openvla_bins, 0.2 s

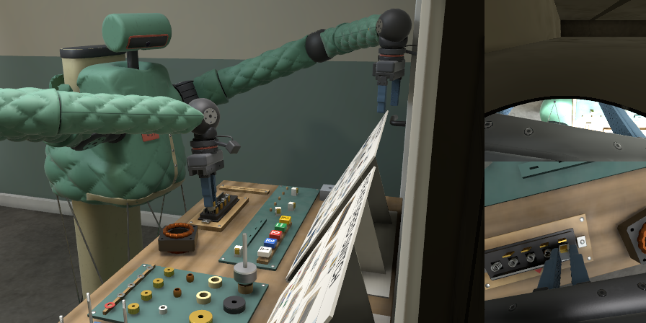R -78 97 1219, 9 99 13, -33 15 -93, 14. L 399 -155 1354, 1 96 29, -53 25 -81, 110. Camera 491, -1 -96 -29

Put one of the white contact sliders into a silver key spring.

128 130 127 141 126 133 23 128 128 128 128 128 128 255
